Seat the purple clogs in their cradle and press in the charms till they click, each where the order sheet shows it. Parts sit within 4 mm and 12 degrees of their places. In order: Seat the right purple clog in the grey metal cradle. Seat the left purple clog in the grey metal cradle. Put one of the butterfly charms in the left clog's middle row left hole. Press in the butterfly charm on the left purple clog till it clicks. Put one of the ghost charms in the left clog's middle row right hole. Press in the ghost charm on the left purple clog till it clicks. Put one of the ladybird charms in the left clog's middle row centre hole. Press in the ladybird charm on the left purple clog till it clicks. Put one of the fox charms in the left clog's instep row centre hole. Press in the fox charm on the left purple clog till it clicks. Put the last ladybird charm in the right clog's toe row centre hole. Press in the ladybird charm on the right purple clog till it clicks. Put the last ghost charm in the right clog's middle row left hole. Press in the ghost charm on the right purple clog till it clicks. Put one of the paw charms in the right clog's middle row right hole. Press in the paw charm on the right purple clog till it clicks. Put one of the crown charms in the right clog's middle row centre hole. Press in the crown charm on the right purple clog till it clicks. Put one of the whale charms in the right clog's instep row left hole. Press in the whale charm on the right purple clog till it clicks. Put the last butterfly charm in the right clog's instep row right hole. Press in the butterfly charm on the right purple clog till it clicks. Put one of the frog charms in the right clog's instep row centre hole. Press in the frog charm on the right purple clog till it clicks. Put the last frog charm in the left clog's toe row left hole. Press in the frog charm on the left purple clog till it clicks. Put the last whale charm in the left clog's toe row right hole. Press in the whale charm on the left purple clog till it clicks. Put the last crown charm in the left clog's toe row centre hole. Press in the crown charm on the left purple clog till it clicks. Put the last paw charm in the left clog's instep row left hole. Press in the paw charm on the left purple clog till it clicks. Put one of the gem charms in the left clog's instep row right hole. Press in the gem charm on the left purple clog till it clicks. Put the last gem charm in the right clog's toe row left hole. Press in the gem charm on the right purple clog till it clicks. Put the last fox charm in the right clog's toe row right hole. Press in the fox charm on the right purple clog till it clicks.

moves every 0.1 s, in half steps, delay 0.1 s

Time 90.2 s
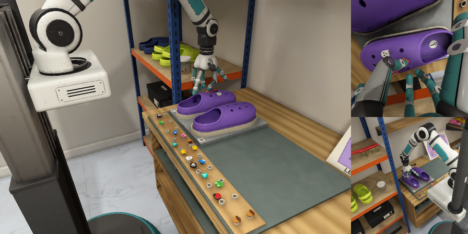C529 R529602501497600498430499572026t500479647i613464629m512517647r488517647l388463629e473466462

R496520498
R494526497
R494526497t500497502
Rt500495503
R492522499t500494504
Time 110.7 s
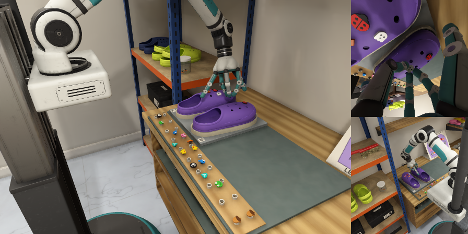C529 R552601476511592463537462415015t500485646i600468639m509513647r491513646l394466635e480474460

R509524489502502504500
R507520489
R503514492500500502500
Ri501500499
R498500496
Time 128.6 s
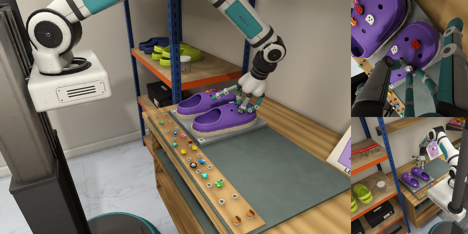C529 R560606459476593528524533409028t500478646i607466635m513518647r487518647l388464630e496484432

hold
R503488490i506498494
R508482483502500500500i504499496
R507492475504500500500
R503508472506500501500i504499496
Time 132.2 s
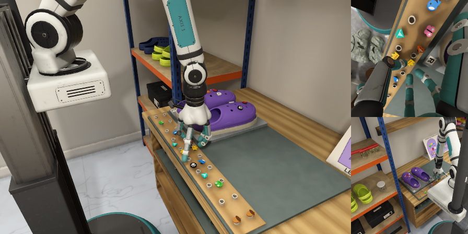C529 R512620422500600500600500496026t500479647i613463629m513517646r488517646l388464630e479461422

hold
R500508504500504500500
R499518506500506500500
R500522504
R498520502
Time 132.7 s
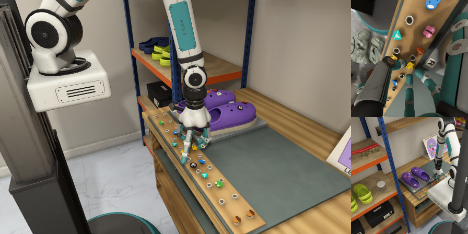C529 R512623422500600500600500494026t500479647i613463629m513517646r488517646l388464630e481463422

R498512500
hold
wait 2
R498500498
hold
hold
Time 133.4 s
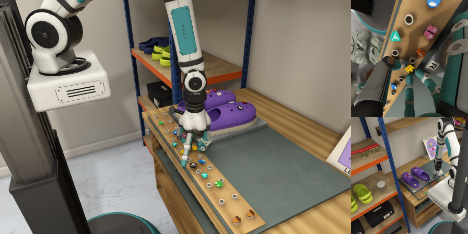C529 R512626422500600500600500494026t500479647i613463629m513517646r488517646l388464630e484465423

hold
Rt500504500m498498501r501498501
Rt500505500m496495501r503495501
Rt500505500m497496500r502496500
Rt500505499m496495499r503495499
Rt500502499m499498499r501499499
Rt500504498i497501503m497496498r503497498l501500500
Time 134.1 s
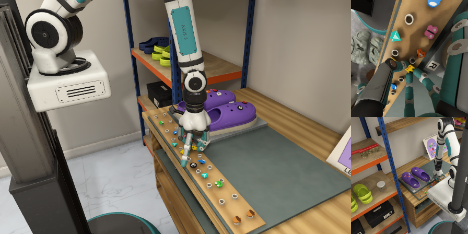C529 R512626422500600500600500494017t500484647i613463629m510514647r490513647l388464630e484465423

R498492500i495502504l503501502
R498476500i494502505l504501503
R504450502i494502505l502501502
R513420511500496500500t500504498r502497499
R531406529500492500500i495501504m498496498l499500499
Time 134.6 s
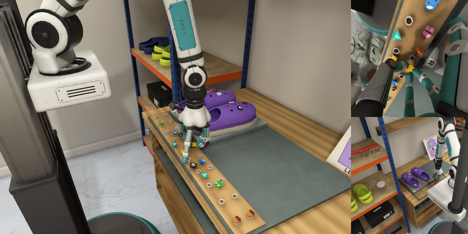C529 R513618423500600500600500494015t500484647i606466634m509513647r491513646l396466637e476458423

R553412550500490500500i495502504
R574430568500486500500
R583446577500484502500i497501502l502500501
R586456579500484504500l503501502
R588460581497484508500
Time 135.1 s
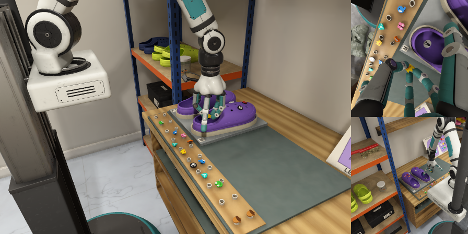C529 R528600437500600500600500505015t500484647i601467639m509513647r491512647l395466636e471453430

R588460581497482510500l504501502
R588462581497484510500
R581480575499486508500
R570512563500490504500
R548534543500494502500
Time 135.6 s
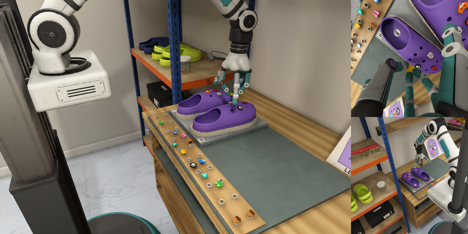C529 R554591461491599496597510520015t500484647i600468639m509513647r491512647l401468639e483468442

R520538518
R502528502502498498500
hold
hold
hold
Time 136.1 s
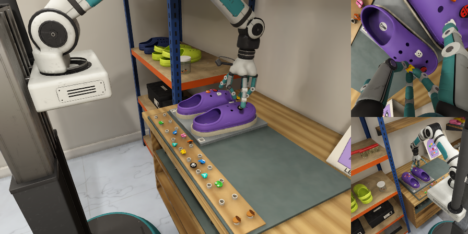C529 R558598465490599496597510523015t500484647i600468639m509513647r491512647l401468639e487473444

hold
hold
hold
R498500496
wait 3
R498504500502498502500
R498510502502494504500
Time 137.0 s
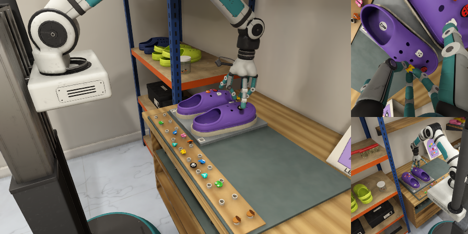C529 R558598465491599496597510523015t500484647i600468639m509513647r491512647l401468639e487473444

R498520504504490504500
R495526506505488507500
R496522502504492504500
R498514498
Rm499496498r501497498
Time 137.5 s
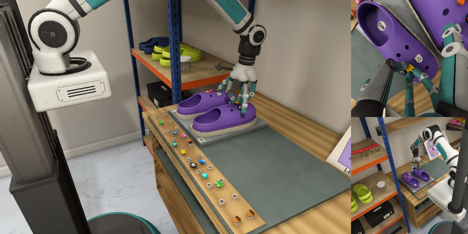C529 R558604466486599498594514530015t500484647i600468639m509513647r491512647l401468639e490478445

R496500498
hold
hold
R498500498
hold
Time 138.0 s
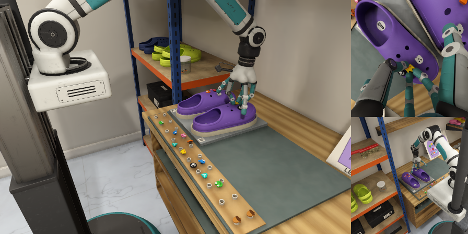C529 R558605466486599498594513530015t500484647i600468639m510512647r491512646l401468639e490478445

hold
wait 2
R498498498
hold
hold
Rt500502499m499498500r501499500
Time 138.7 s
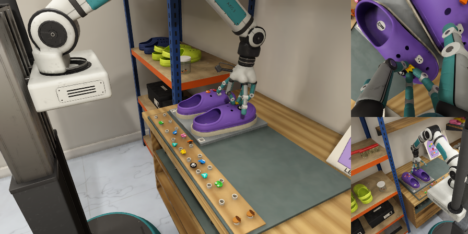C529 R558605466487599498594513530015t500484647i600468639m510512647r491512646l401468639e490478445

Rt500499500m499500500r500499500
Rm500501500r500501500
Rm501501500r499501500
Rt500499500m501501500
Rm502502500r499501500
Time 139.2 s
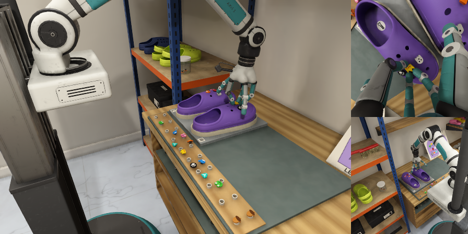C529 R558605466487599498594513530017t500482647i600468639m510513647r490513647l401468639e490478445

R500498500t500497500m503504500r498503500
hold
Ri504499497l496499497
Ri508497494l492498495
Ri510497493r500501500l492498494
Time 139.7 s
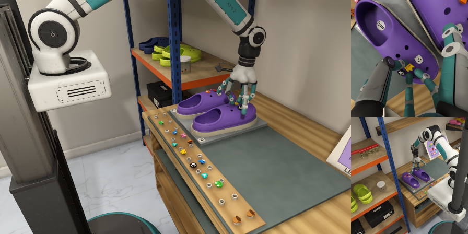C529 R558605466487599498594513530025t500479647i601467639m512516647r488516647l400467639e490478445

Ri508497493l493498495
Ri505498495l494498495
Ri503499497
Rl497499497
hold
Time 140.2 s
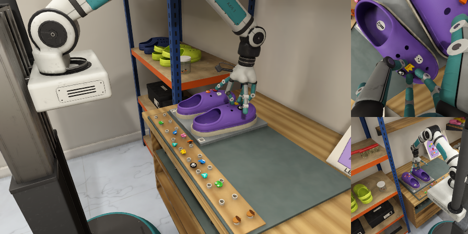C529 R558605466487599498594513530025t500479647i612464630m513517647r488516647l389464631e490478445

R498498498m499500500
R498494498t500497500m501502500r498503500
R498486498t500494500m503505500r496506500
R496482496t500491500m506508500r494508500
R493484491t500490500m507509500r493509500
R489488487498500498500m505507500
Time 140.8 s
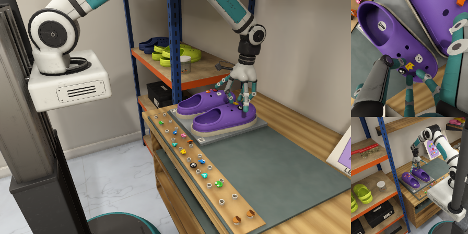C529 R558603466487599498594513530036t500473647i612463629m515521647r485521647l388464629e489477444

R486492482498498496500r497504500
R482496482498498496500
R482496480498500496500
R486498482
R487500485498500498500
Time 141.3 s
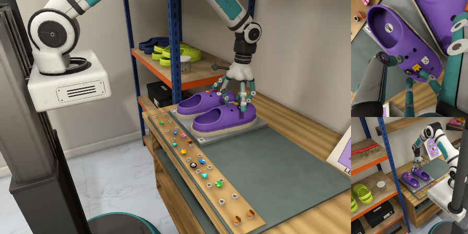C529 R554601462490599496594511531052t500466647i612463629m520527647r480527647l388464629e486472443

R489504489
R494508495
R496512498
R496514498
R492520495
